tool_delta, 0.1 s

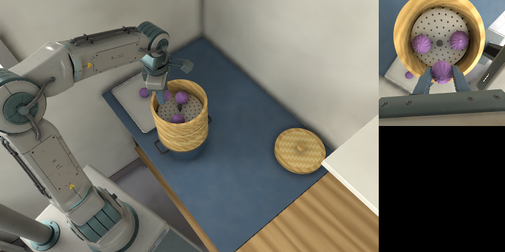R -121 744 558, 0 100 0, -13 0 -99, 39. Camera 1042, -5 86 51, 100 5 0

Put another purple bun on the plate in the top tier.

R500500501500500500499
